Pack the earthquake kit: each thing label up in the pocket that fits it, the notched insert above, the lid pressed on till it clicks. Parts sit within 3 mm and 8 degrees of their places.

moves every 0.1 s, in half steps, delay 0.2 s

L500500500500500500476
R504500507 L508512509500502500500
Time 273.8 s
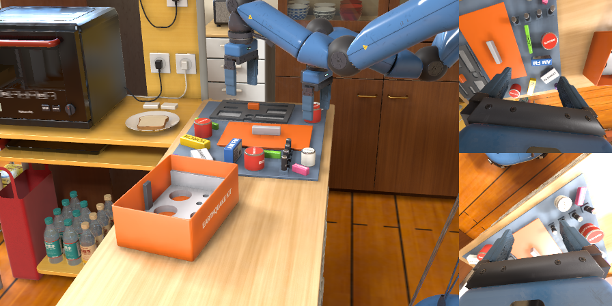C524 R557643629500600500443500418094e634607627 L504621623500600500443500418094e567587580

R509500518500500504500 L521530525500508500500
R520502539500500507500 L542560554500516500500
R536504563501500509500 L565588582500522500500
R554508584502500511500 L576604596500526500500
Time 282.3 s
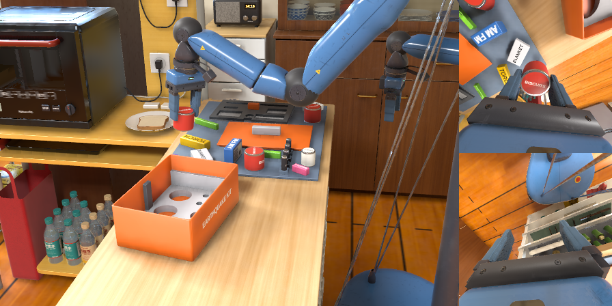C524 R625663674500600500457500409094e697601638 L464635605489599504419493442054e541608585

L476502363493516497500
L474502364494516494500
L474504364495514492500
L474504364495514492500
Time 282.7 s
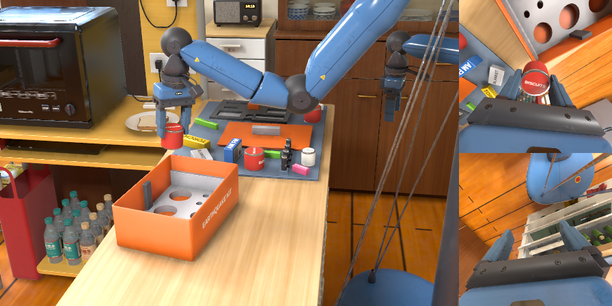C524 R625663674500600500457500409094e697601638 L459635575490599502412492453054e539608573

L476502366496516491500
L477502368497516492500
L475502373500514496500
L480510387501512497500
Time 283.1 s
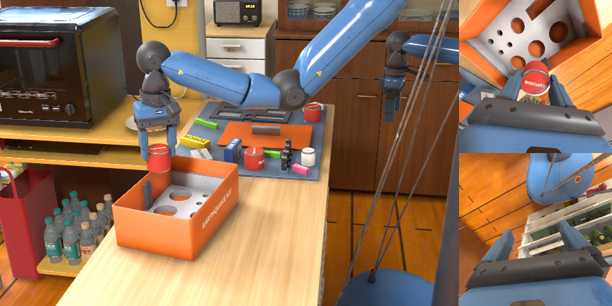C524 R625663674500600500457500409094e697601638 L453636545497600500407497464054e531601560

L486532419499508498500
L490558452499506498500
L494582480
L498590497
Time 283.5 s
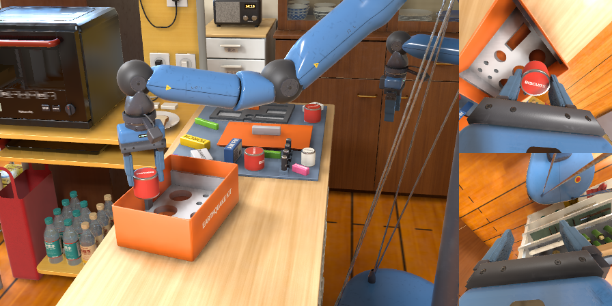C524 R625663674500600500457500409094e697601638 L449640525500600501404500471054e525592548

L500574504
L500546504
L499520503
hold
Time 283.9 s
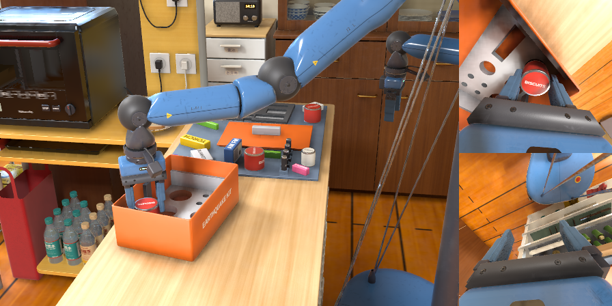C524 R625663674500600500457500409094e697601639 L449657522500600501404500472054e524590546

hold
hold
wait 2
L500500500
L499502503
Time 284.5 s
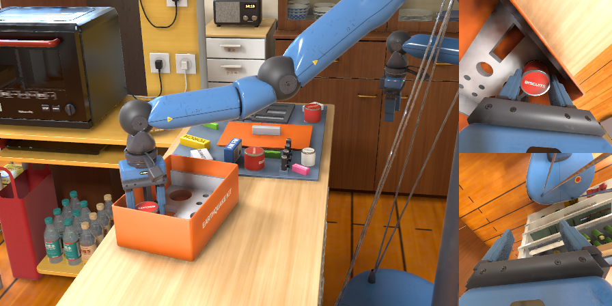C524 R625663674500600500457500409094e697601639 L449660522500600500404500472054e524590546

L499502503
L499506503
L500508500
L500510500
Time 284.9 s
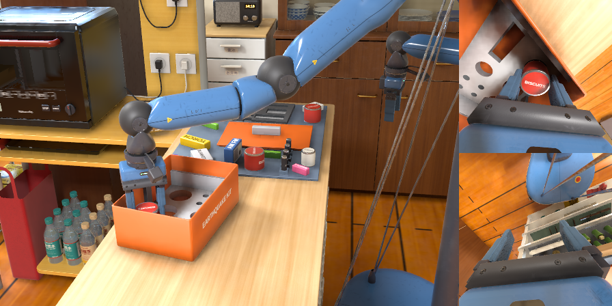C524 R625663674500600500457500409094e697601639 L449661523500600500404500472054e524590547

L500512500
L500510500
L500510500
L500510500
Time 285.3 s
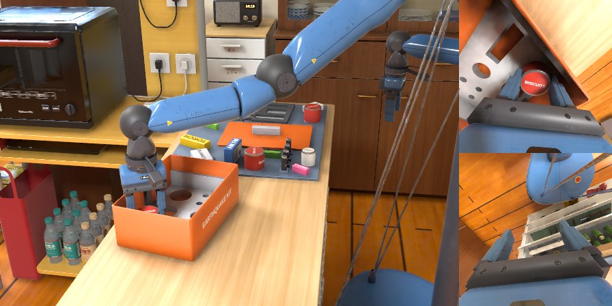C524 R625663674500600500457500409094e697601639 L449663523500600500404500472054e523589546

L500510500
L500510500
L500506500
hold
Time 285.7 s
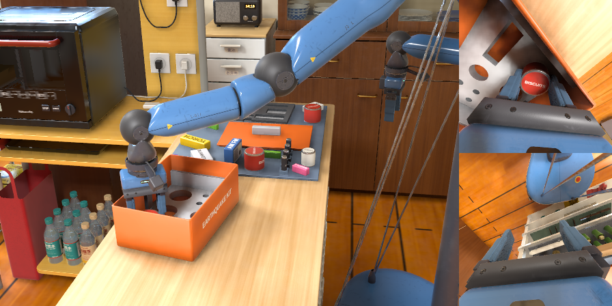C524 R625663674500600500457500409094e697601639 L449666523500600500404500472054e523588546

hold
L499500498
hold
hold
hold
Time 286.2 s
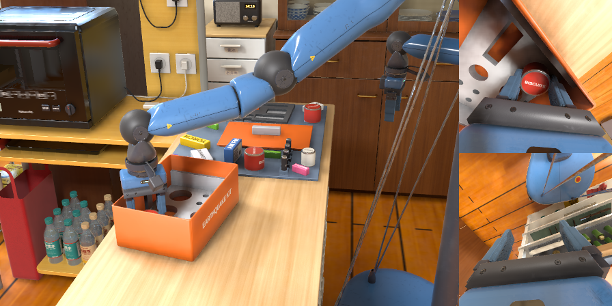C524 R625663674500600500457500409094e697601639 L448666523500600500404500472054e522587546

L500498500
hold
hold
hold
L500500500500500500510
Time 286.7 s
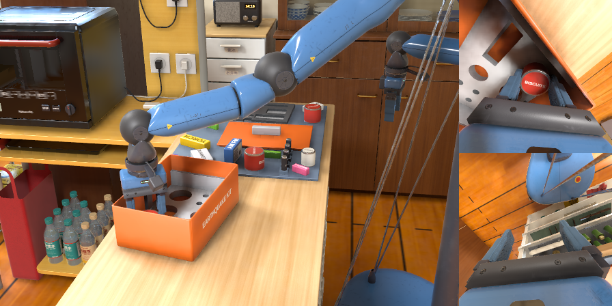C524 R625663674500600500457500409094e697601639 L448666523500600500404500472054e522587546

L500502500500500500507
L499504503
hold
hold
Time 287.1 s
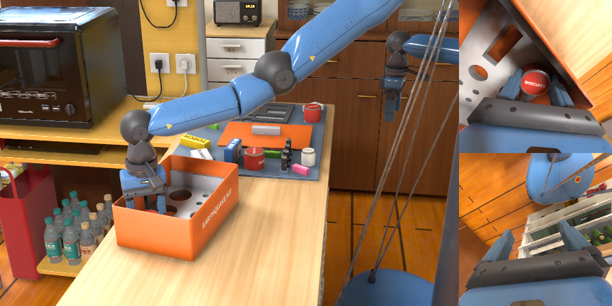C524 R625663674500600500457500409094e697601639 L448666523500600500404500472062e522587546

hold
hold
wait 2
L502482499
L500460500
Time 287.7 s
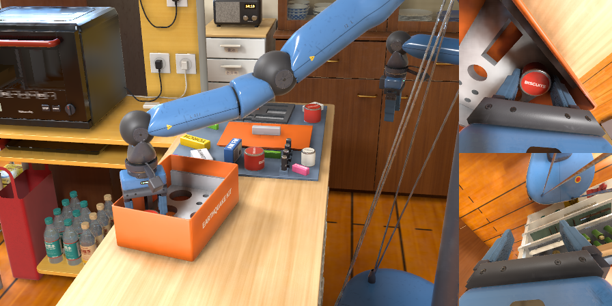C524 R625663674500600500457500409094e697601639 L448666523500600500404500472061e522587546

L500432500
L501414502
L504420507500498500500
L513440516
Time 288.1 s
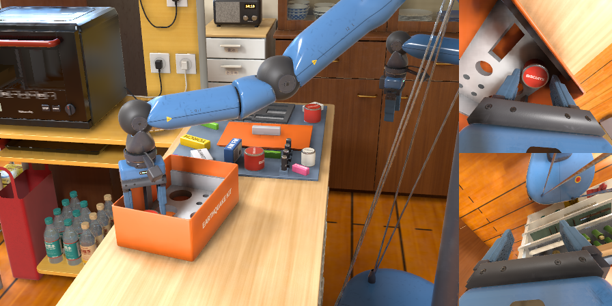C524 R625663674500600500457501409094e697601639 L448658523500600500404500472061e524590547

L527468538499500503500
L541488564499500506500
L558498591499500506500
L571498607500500507500
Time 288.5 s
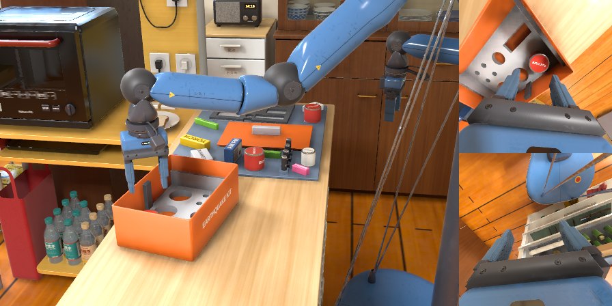C524 R625663674500600500457501409094e697601639 L451644527498600500404498471061e528596549

L577498612499500510500
L577496612500498512500
L575496613503498512500
L575496613504500514500
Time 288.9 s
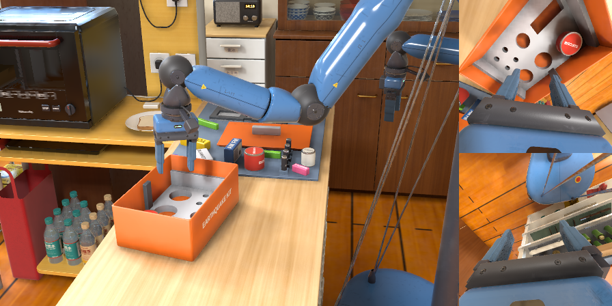C524 R625663674500600500457501409094e697601639 L466643548491600499405491471061e545612561

L575496613506500513500
L575496613506500510500
L575498613509500506500
L574500614509500503500
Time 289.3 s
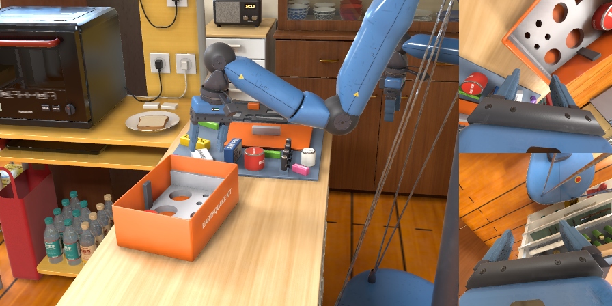C524 R625663674500600500457501409094e697601639 L482642573481598501406482470061e564622570

L574502614511502502500
L575502613512502500500
L575504613511500495500
L574508614509500492500
